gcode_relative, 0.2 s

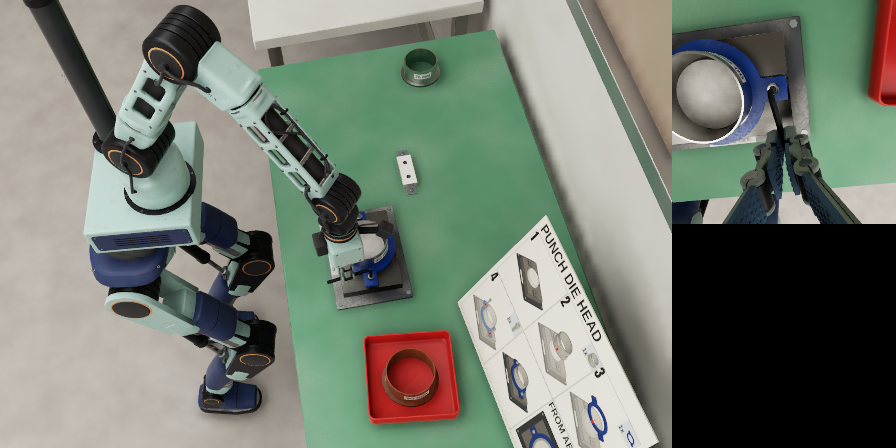R 398 -204 90, -1 2 -100, 23 -97 -3, 4. Base. Camera 445 -937 1446, -4 53 -85, 100 -6 -8

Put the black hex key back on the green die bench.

G91 G1 X0.0 Y0.0 Z0.0 A0.0 B-0.2 C0.1 S0.0
